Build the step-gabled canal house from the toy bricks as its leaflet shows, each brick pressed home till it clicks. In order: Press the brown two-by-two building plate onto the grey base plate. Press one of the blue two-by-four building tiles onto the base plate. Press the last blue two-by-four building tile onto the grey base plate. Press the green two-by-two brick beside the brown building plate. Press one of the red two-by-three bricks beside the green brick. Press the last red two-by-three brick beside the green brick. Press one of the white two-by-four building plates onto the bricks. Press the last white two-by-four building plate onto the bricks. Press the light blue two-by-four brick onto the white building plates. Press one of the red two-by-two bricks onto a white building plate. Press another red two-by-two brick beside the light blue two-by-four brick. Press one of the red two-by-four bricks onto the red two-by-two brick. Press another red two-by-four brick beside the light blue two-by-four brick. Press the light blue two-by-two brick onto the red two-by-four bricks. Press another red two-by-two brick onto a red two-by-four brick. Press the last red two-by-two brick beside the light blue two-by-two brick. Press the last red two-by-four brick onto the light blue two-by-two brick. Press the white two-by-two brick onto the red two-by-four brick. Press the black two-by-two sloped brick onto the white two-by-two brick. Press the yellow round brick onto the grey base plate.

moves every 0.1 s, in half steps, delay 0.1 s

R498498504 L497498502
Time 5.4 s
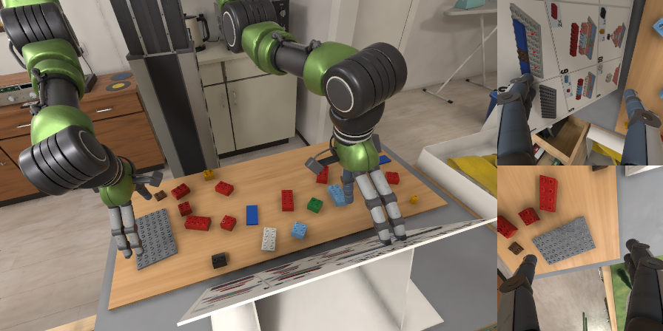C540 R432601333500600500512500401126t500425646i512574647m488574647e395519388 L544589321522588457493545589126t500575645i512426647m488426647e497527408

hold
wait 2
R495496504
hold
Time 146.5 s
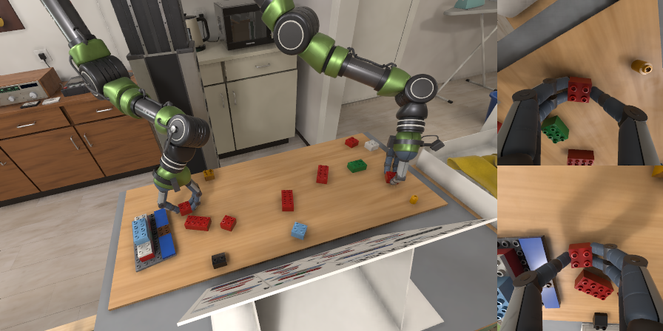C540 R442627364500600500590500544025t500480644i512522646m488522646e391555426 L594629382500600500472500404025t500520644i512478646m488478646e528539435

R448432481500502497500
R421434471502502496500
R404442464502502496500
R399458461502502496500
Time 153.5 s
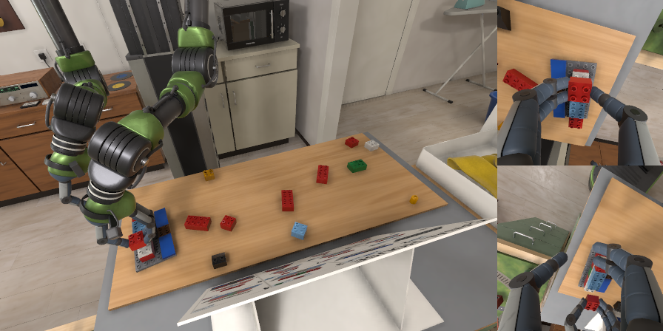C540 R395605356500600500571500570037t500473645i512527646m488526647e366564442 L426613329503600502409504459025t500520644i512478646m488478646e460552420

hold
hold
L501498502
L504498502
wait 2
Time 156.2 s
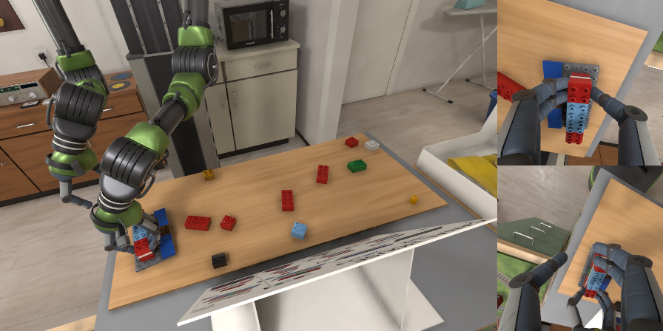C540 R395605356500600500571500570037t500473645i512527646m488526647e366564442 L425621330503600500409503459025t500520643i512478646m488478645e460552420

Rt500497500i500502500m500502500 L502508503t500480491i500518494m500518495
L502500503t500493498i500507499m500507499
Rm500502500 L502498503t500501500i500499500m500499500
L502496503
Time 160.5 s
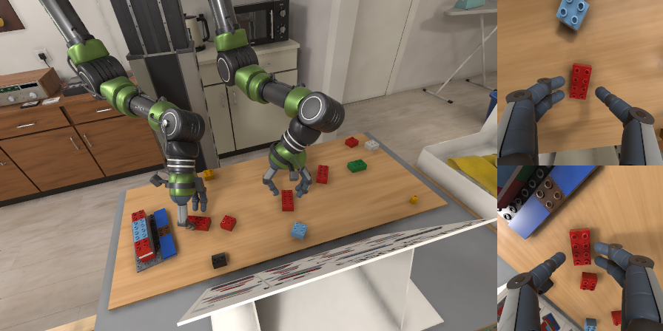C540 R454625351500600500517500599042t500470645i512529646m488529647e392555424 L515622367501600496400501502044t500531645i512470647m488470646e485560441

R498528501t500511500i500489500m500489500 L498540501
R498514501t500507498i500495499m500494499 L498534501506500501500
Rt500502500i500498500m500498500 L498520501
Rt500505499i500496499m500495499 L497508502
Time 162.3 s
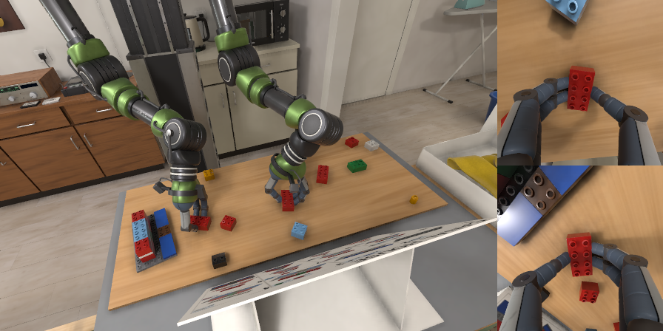C540 R454628351500600500517500598025t500479644i512522646m488522646e392554424 L515629367500600500400500501025t500521644i512479646m488478646e487559439

R476444491500520500500
R460440483502532499500
R450446477502542499500
R446456475502546499500
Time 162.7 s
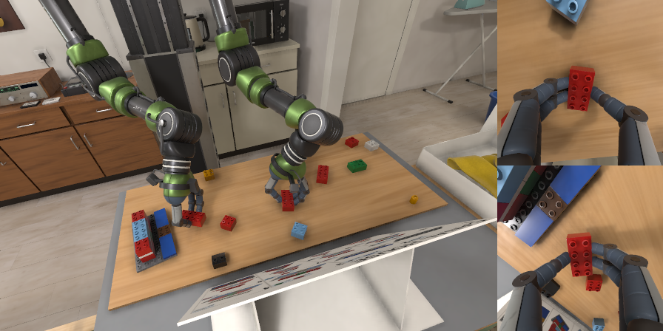C540 R451620349500600500527500596025t500479644i512522646m488522646e391555424 L515629367500600500400500501025t500521644i512479646m488478646e487559439

R445466473502548499500
R446472475502548499500
R448478474502548499500t500526488i500476490m500475490
R448480474502548499500
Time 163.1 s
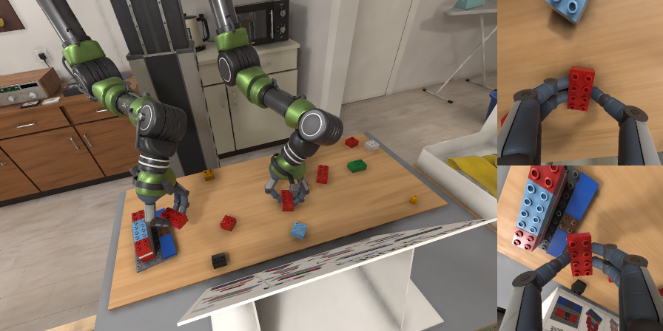C540 R442614345502600501553498585025t500479644i512522646m488522646e390555421 L515629367500600500400500501025t500521644i512479646m488478646e487559439

R445484473502548499500
R445486473500548500500
R446492475503548500500
R448494477503546500500
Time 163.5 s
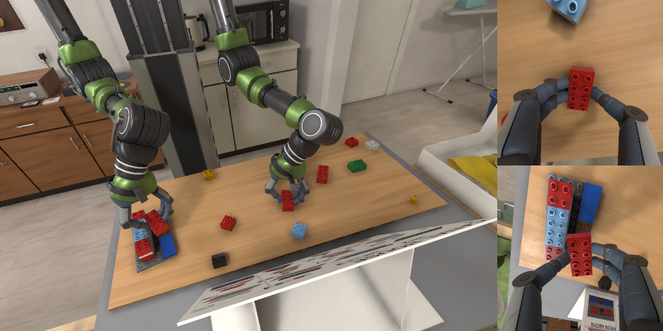C540 R431611339503600501578497563025t500479644i512522646m488521646e389553416 L515629367500600500400500501025t500521644i512479646m488478646e487559439

R454502479503540500500
R462508483500532500500
R476508491500520500500
Lt500474488i500525490m500525490
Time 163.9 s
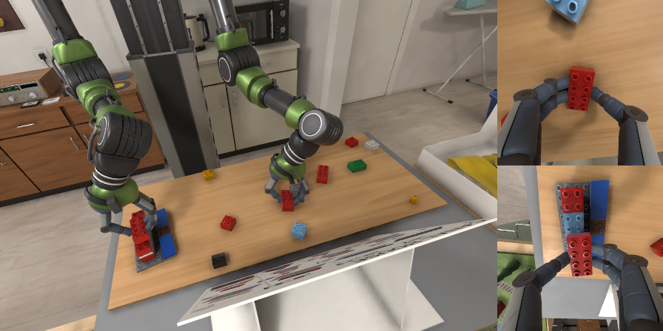C540 R425611335503600501590496544025t500479644i512522646m488521646e388552413 L515629366500600500400500501025t500521644i512479646m488478646e487559439

R496500501
hold
hold
R502514499500498500500
R504526495501496502500
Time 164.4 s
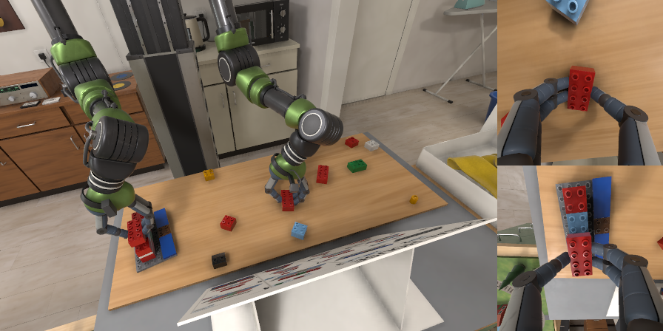C540 R423612335503600501591496541025t500479644i512522646m488521646e388551412 L515629367500600500400500501025t500521644i512479646m488478646e487559439

R502522493
R500508493
R502502499
R504500502
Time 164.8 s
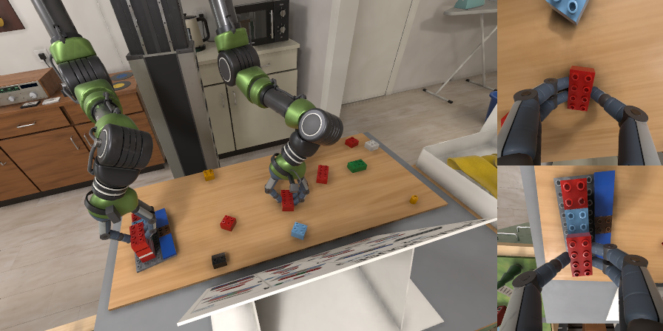C540 R424615334502600502591497542025t500479644i512522646m488521646e389550411 L515629367500600500400500501025t500521644i512479646m488478646e487559439

R501500504
R496502505
R496510505
R497520502
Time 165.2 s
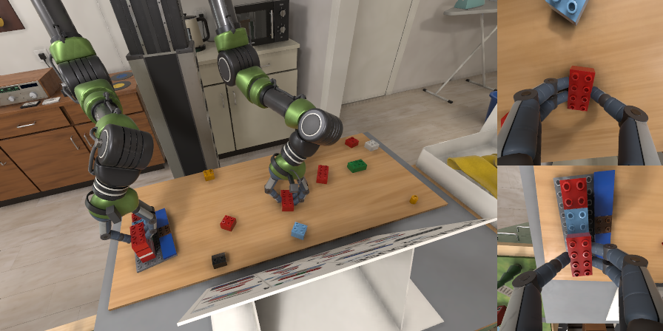C540 R424615334503600502591497542025t500479644i512521646m488521646e389550411 L515629366500600500400500501025t500521644i512479646m488478646e487559439

R497528502
R497534502500500500500
Rt500527487i500477492m500477491
R497528502
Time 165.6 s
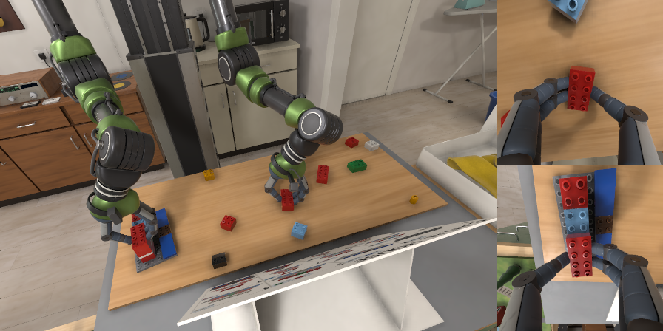C540 R425616334503600501591497542025t500479643i512521645m488521645e390550410 L515629367500600500400500501025t500521644i512479646m488478646e487559438

hold
hold
R497512502t500521492i500483495m500482495 L492482496
R497500502t500507498i500494499m500494499 L482466496500498500500
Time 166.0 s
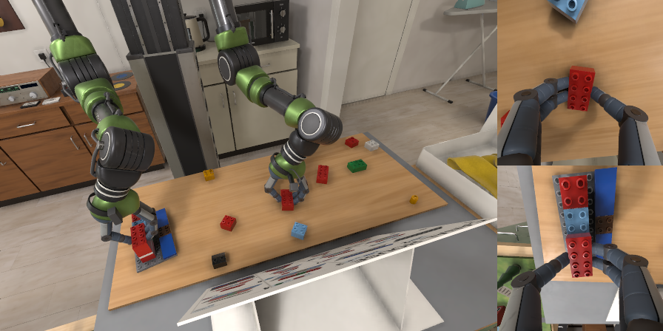C540 R425617334503600501591497542025t500479643i512521645m488521645e390550410 L515629367500600500400500501025t500521644i512479646m488478646e487559438

R497500502t500499500i500501500m500501500 L457452492500494500500
R497496502t500498500i500502500m500502500 L430448490500492500500
R496478505 L403448487500490500500
R493454510 L386452485500488500500
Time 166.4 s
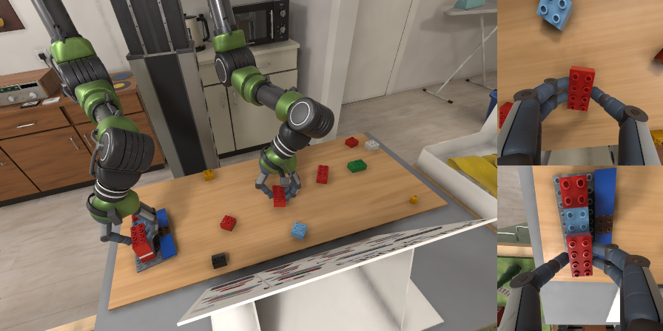C540 R424616333502600502591497542030t500477643i512524646m488524646e389550411 L505620364501600500400501497025t500521644i512479646m488478646e482561442

R479432526499494498500 L378458484500486500500
R463422545498488501500m500501500 L375464483500484500500
R446424565498482501500t500498501i500502500m500502500 L374468482500484500500
R434430579498478501500t500497502i500502501 L371472481500486500500
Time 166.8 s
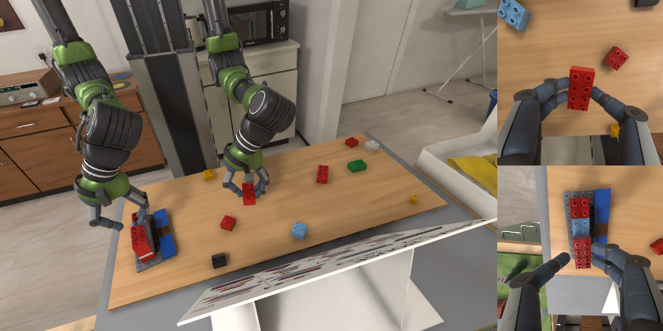C540 R421605338502600501589497546030t500477643i512524646m488524646e386553415 L486614361501600501401501489025t500521644i512479646m488478646e477562445

R424442589498476501500t500496502i500502501m500502501 L372476478500486500500
R420450594500476503500i500502501 L370478479500484500500
R417458596500476503500 L371480481499484498500
R418462598500476503500 L371482481499482498500
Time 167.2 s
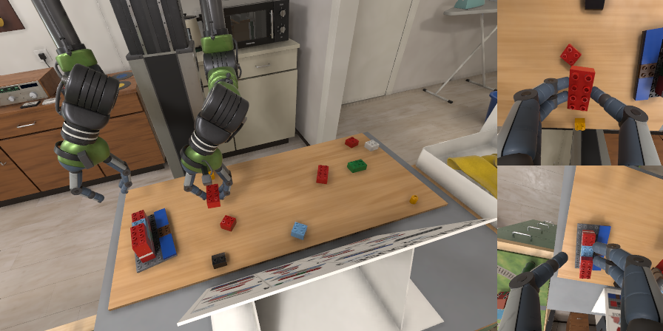C540 R408595353502600500581499558036t500473645i512526647m488526647e375561430 L464610357502600501402502480025t500521644i512479646m488478646e473562446

R422470596500478503500 L373484480499482498500
R427478589500480503500t500499500 L373486480500482500500
R439490573501484502500 L373488480498480501500t500474489i500525489m500525489
R455500556501488502500 L373490480498480501500
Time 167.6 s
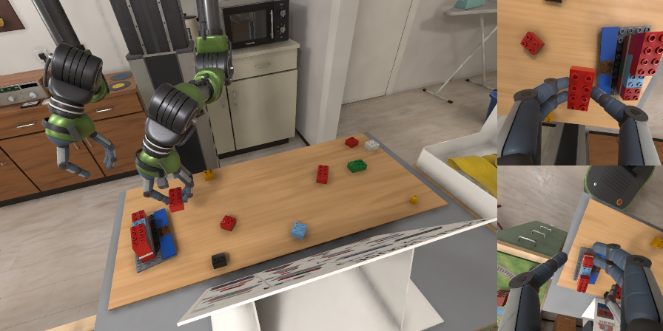C540 R393590371501600499572500569037t500472645i512527647m488527647e361564451 L439607353503600502405504468025t500521644i512479646m488478646e467561443

R474504532 L384494482499480498500
R489502516 L398500484499482498500
R498500504 L424508489498486501500
L451512494498490501500
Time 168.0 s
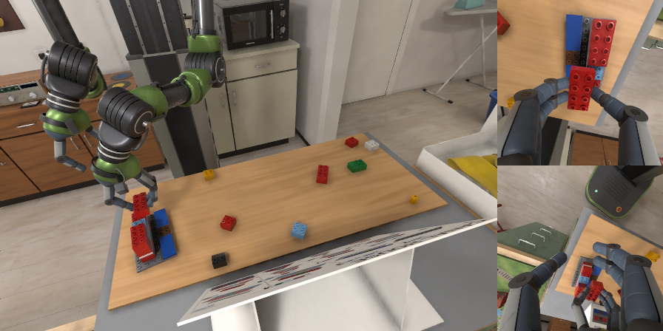C540 R390590374500600500570500571037t500472645i512527647m488527647e358564455 L420607350504600502410504458025t500521644i512479646m488479646e461560438

L476510498
hold
hold
hold
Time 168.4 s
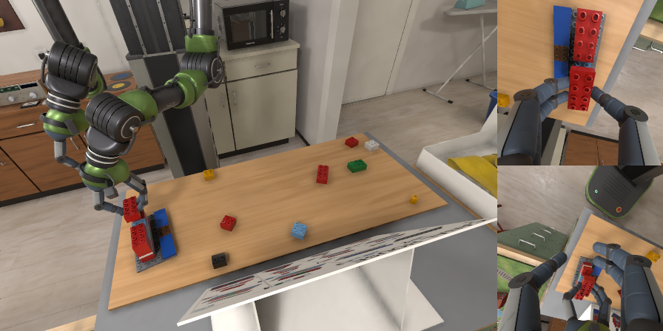C540 R390590374500600500570500571037t500472645i512527647m488527647e358564455 L417608349504600502411504455025t500521644i512479646m488479646e460559437

hold
hold
hold
L504500502
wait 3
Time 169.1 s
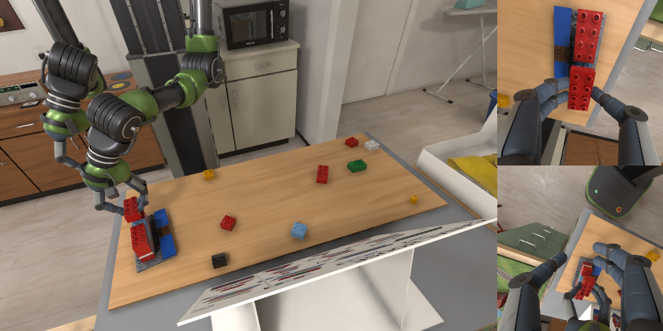C540 R390590374500600500570500571037t500472645i512527647m488527647e358564455 L417608349504600502411504456025t500521644i512479646m488479646e460560437

hold
L501518502500500503500
L501536502
L503542500
L502534499
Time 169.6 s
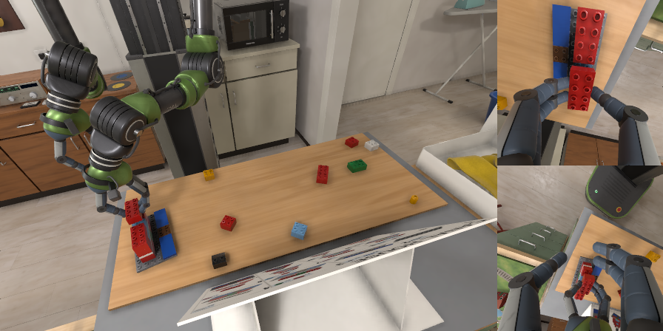C540 R390590374500600500570500571037t500472645i512527647m488527647e358564455 L417612349503600502411503455025t500521644i512479646m488479646e461560438

L499518496
L499506496
R501500502 L502500499
R501500502 L506500501
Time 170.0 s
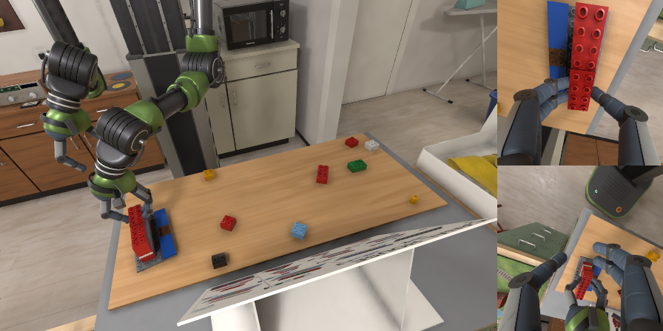C540 R390590375500600500570500571037t500472645i512527647m488527647e358564455 L418615348502600501410503455025t500521644i512479646m488479646e461559437

L504500505
L499502506
L499510506
L500518503
